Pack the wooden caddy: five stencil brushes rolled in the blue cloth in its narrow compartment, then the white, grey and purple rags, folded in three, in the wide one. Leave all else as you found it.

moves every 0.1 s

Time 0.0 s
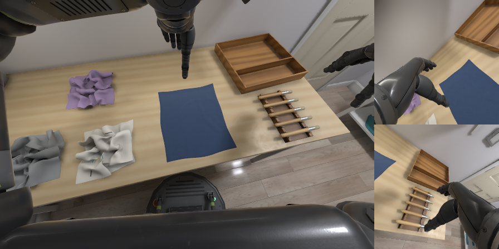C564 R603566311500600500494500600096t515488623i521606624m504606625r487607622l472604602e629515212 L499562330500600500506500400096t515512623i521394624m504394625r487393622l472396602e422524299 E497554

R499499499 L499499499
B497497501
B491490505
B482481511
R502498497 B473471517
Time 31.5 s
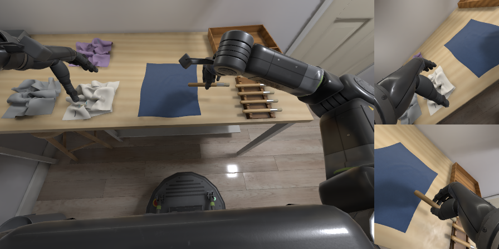C564 R519598341501600500494500600011t515534625i521560626m503559625r488558622l472556609e596568300 L425577321500600500488500401096t515512623i521394624m504394625r487393622l472396602e366546243 E497554

R453505511e455500520
R453504511e454500517
R453505511e454501514
R453504512
R454505511
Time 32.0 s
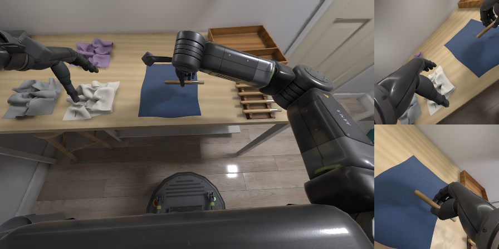C564 R495601347501600500494500600011t515534625i521560626m503559625r488558622l472556609e574568308 L425578321500600500488500401096t515512623i521394624m504394625r487393622l472396602e367546243 E497554

R459507510
R466511508
R477516505
R488521502
R496522501
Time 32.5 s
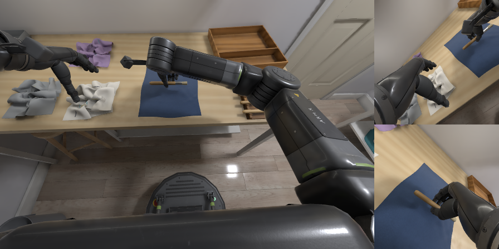C564 R480608351501600500494500600011t515534625i521560626m503559625r488558622l472556609e559571309 L425578321500600500488500401096t515512623i521394624m504394625r487393622l472396602e367546243 E497554

R500521500e499508498
R500516499
R501512499
hold
R501501499
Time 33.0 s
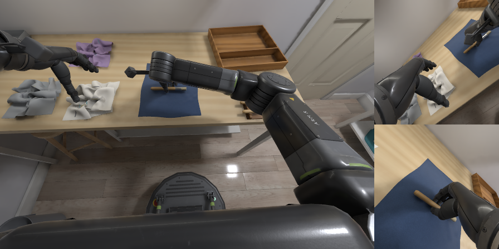C564 R480616351500600500494500600011t515534625i521560626m503559625r488558622l472556609e559574308 L425578321500600500488500401096t515512623i521394624m504394625r487393622l472396602e367546243 E497554

hold
R501499499
hold
hold
hold
R502498499
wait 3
R501500500
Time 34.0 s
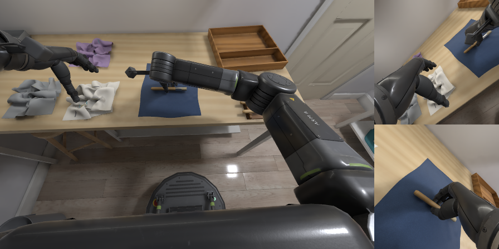C564 R480616351500600500494500600011t515534625i521560626m503559625r488558622l472556609e559574308 L425578321500600500488500401096t515512623i521394624m504394625r487393622l472396602e367546243 E497554

R501500500500499500500
R501500500t498511497m501497499r500498499
R502500500500499500500
R502500500500499501500
hold
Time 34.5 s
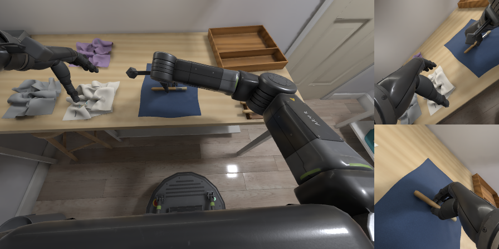C564 R480616351500600500492500600011t515534625i521560626m504559626r487558622l472556609e560574308 L425578321500600500488500401096t515512623i521394624m504394625r487393622l472396602e367546243 E497554

hold
R500498499500500500500t499509497i500495498m500498499r500499499
Rt500503499i500498499m500499499r500499500
Rt500499500i500501500m500501500r500501500l500501500
Rt500499500i500502500r500501500l500502500
